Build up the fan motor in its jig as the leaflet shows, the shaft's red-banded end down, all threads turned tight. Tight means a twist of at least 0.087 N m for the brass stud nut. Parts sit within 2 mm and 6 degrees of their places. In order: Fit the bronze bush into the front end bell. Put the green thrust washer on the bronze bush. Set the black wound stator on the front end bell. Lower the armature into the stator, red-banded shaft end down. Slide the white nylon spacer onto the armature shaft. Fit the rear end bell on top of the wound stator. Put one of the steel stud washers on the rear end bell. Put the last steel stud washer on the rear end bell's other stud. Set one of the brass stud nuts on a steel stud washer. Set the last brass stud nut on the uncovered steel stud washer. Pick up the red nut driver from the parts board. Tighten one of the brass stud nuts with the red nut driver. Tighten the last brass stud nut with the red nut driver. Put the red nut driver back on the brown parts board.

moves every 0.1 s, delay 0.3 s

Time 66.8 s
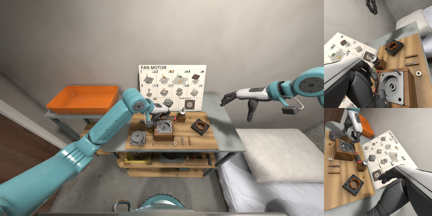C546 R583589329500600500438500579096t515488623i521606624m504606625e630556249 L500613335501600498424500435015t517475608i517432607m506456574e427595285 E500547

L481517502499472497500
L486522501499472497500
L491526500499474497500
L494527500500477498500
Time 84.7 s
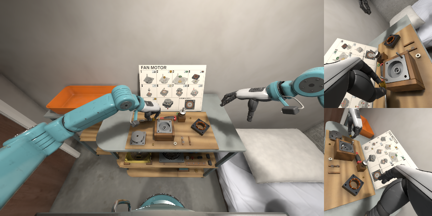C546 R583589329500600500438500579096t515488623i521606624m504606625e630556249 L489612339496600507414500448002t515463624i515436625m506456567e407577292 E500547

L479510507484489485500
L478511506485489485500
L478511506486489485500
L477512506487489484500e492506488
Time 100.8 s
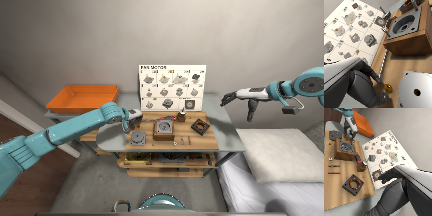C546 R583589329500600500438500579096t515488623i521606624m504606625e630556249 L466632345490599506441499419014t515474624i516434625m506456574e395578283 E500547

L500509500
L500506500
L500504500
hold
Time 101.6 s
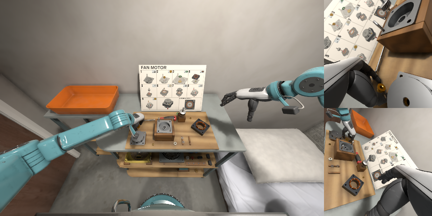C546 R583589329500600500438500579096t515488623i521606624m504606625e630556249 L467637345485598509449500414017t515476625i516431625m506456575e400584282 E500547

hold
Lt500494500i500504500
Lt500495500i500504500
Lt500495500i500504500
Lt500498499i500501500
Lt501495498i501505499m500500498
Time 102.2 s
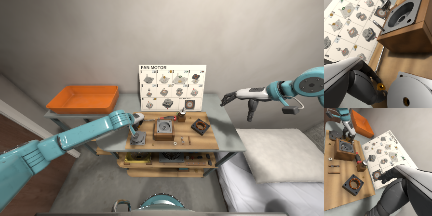C546 R583589329500600500438500579096t515488623i521606624m504606625e630556249 L467637345485598509449500414010t515470625i515434625m506456575e400584282 E500547

Lt500493498i501508498m500500497
Lm500500497
Lt500492498i501508498m500500497
Lm500500497
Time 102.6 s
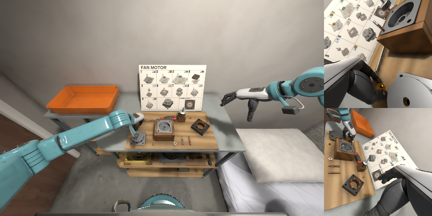C546 R583589329500600500438500579096t515488623i521606624m504606625e630556249 L467637345485598509449500414008t515468624i515435626m506456574e400584282 E500547

Lm500500497
Lt501492498m500500497
L500499500
L500498500m500500497
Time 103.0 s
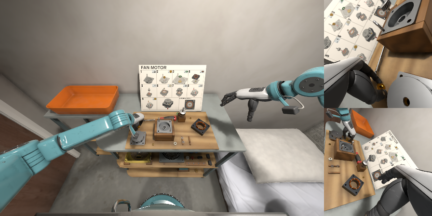C546 R583589329500600500438500579096t515488623i521606624m504606625e630556249 L467637345485598509449500414007t515468624i515436625m506456570e400584282 E500547

L499497500499500498500
L498497501497500495500m500500497
L497497501495500491500
L496498502493500487500
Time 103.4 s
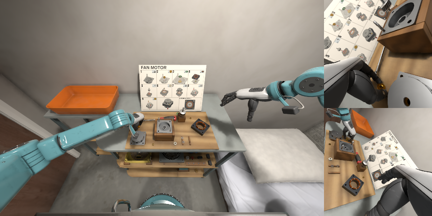C546 R583589329500600500438500579096t515488623i521606624m504606625e630556249 L467637345485598509449500414007t515468624i515436625m506456566e399584282 E500547

L495499502491500483500m500499498
L495499503490499480500e488491496
L494500503489499480500
L493500504489500480500
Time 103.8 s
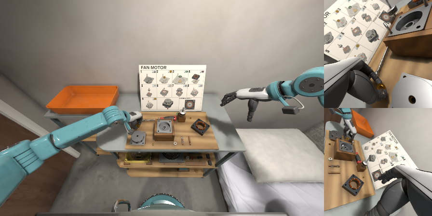C546 R583589329500600500438500579096t515488623i521606624m504606625e630556249 L467636345500600500449500414007t515468624i515436625m507456564e396582281 E500547

L494500503489500479500
L494501503489499479500
L495502502489499479500
L495502503489500479500
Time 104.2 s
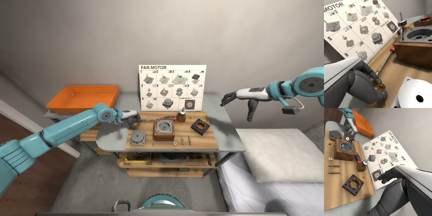C546 R583589329500600500438500579096t515488623i521606624m504606625e630556249 L465636346527595483449500414007t515468624i515436625m507455563e392579280 E500547

L495503502489500479500
L496504502489500479500
L496504502490500481500
L497503502491500483500
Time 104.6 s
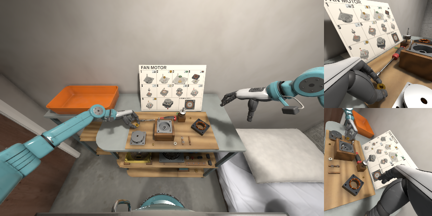C546 R583589329500600500438500579096t515488623i521606624m504606625e630556249 L463636347554578469450500414007t515468624i515436625m507455563e394582279 E500547

L497502502493499487500
L499502501495499491500
L499502500497500495500
hold
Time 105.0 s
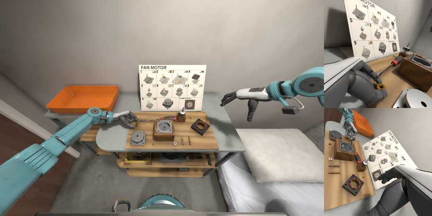C546 R583589329500600500438500579096t515488623i521606624m504606625e630556249 L463637347572556458450500413007t515468624i515436625m507455563e402588280 E500547

L500500500
hold
hold
L500501500
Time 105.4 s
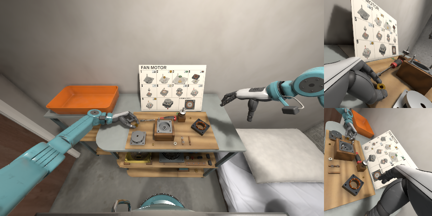C546 R583589329500600500438500579096t515488623i521606624m504606625e630556249 L462637347575550457450500413007t515468624i515436625m507455563e406589282 E500547

L500502500
L500502500
L500502500
hold
L500501500
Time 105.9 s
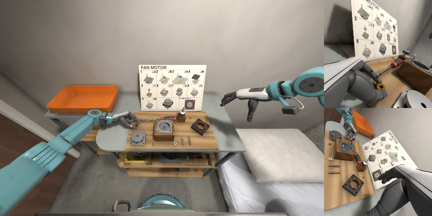C546 R583589329500600500438500579096t515488623i521606624m504606625e630556249 L462637347575550457450500413007t515468624i515436625m507455563e407589282 E500547

hold
hold
hold
Lt500496499i500504499
Lt500501500i500501500
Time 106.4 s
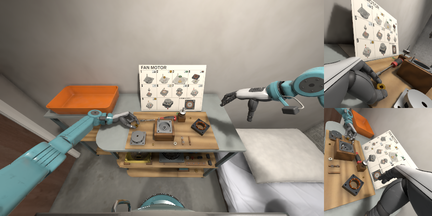C546 R583589329500600500438500579096t515488623i521606624m504606625e630556249 L462638347575550457450500413007t515468624i515436625m507455563e407589283 E500547

Li500499500
Lt500501500i500498500
Lt500502500i500497500
Lt500503500i500497500
Lt500506500i500496500m500501504
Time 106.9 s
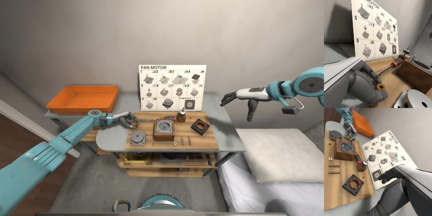C546 R583589329500600500438500579096t515488623i521606624m504606625e630556249 L462638347575550457450500413010t515470625i515435626m507455563e407589283 E500547

Li500498500m500501506
Lt500503500m500500506
Lm500500506
Lm500500502
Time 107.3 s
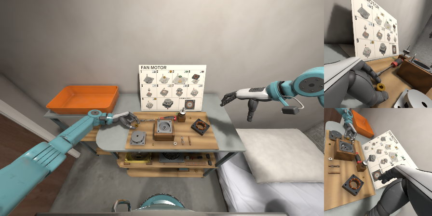C546 R583589329500600500438500579096t515488623i521606624m504606625e630556249 L462638347575550457450500413015t515474625i515431626m507456565e407589283 E500547

Lm500500502
Lm500500502
hold
Lm500500502
L501499500501501502500m500500502
L501498501504502506500
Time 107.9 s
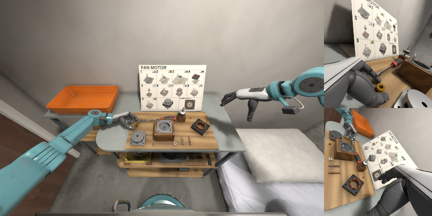C546 R583589329500600500438500579096t515488623i521606624m504606625e630556249 L462638347575550457450500413017t515476625i515430626m507456572e407589283 E500547

L501497501507503511500
L502496500509505515500
L503496500511506519500
L504496500513507522500
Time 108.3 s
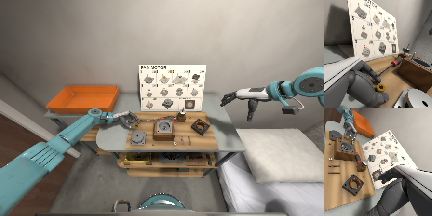C546 R583589329500600500438500579096t515488623i521606624m504606625e630556249 L462638347571556457448500414017t515476625i515430626m507456574e406588282 E500547

L504496498515508522500
L504497497516508522500e485483502
L504499497517508522500
L504499498517508522500
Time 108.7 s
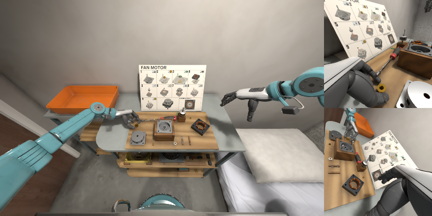C546 R583589329500600500438500579096t515488623i521606624m504606625e630556249 L463637348548580464441500419017t515476625i515430626m507456574e399584282 E500547

L504499498516507520500
L503499498515506516500
L502501498512505512500
L501501499508504509500
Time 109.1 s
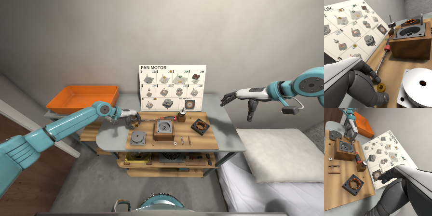C546 R583589329500600500438500579096t515488623i521606624m504606625e630556249 L463637347517597483432500427017t515476625i515430626m507456574e394578283 E500547

L501501499505502506500
hold
hold
hold
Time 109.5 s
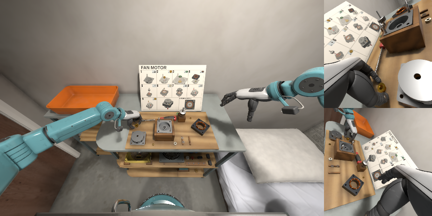C546 R583589329500600500438500579096t515488623i521606624m504606625e630556249 L464637347501600499427500432017t515476625i515430626m507456574e394577283 E500547

Lt500494500i500506500
L500500501
Lt500494500i500506500
Lt500495500i500506500
Lt500495500i500506500
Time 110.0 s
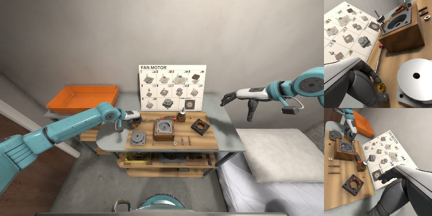C546 R583589329500600500438500579096t515488623i521606624m504606625e630556249 L464637347500600500427500432013t515473625i515433626m507456574e394577283 E500547

Lt501497499i501504499
Lt501493497i501507497m500500498
Lt501492497i501508497m500500497
Lt500490497i501509497m500500497
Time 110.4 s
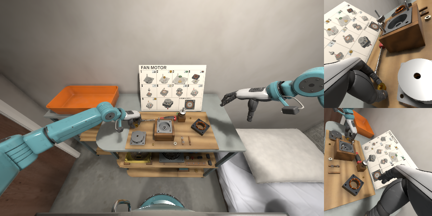C546 R583589329500600500438500579096t515488623i521606624m504606625e630556249 L464637347500600500427500431008t515470625i515437626m507456574e394577283 E500547

Lm500500497
Lm500500497
Lt501491498m500500497
hold
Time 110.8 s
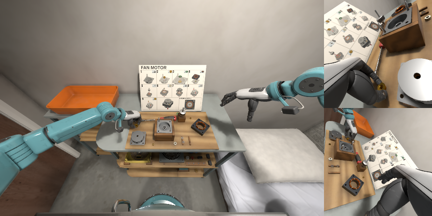C546 R583589329500600500438500579096t515488623i521606624m504606625e630556249 L464637347500600500427500432007t515469624i515438625m507456571e394577283 E500547

Lm500500497
hold
L500496500
L500490500t502491498m500500497
L502481500
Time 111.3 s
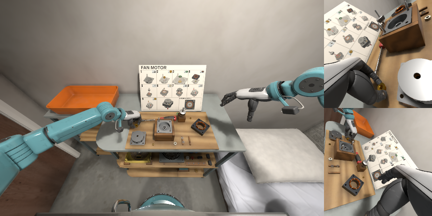C546 R583589329500600500438500579096t515488623i521606624m504606625e630556249 L464637347500600500427500432007t514469624i515438625m507456567e394577283 E500547

L505472499
L513465496t501491498m500499499
L524461493
L535463491
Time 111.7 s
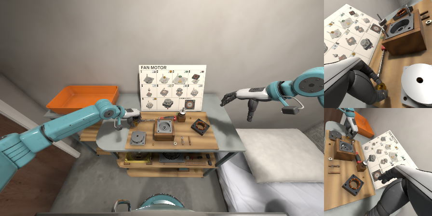C546 R583589329500600500438500579096t515488623i521606624m504606625e630556249 L464632347500600500427500431007t515469624i515438625m507456564e393576283 E500547

L542470489e520495520
L547477487e526497522
L549481486
L550487487
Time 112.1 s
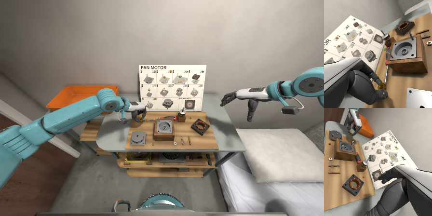C546 R583589329500600500438500579096t515488623i521606624m504606625e630556249 L475616344500600500427500431008t515469625i515438625m507455563e395572288 E500547

L549497487
L541510489
L526523493
L512527496
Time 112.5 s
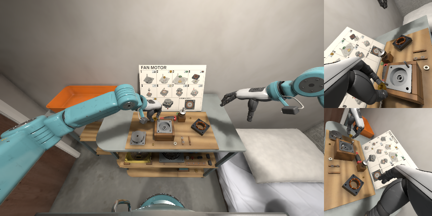C546 R583589329500600500438500579096t515488623i521606624m504606625e630556249 L496610337500600500427500431008t515469625i515438625m507455563e408572296 E500547

L504521498
L501512499
L500505500
hold
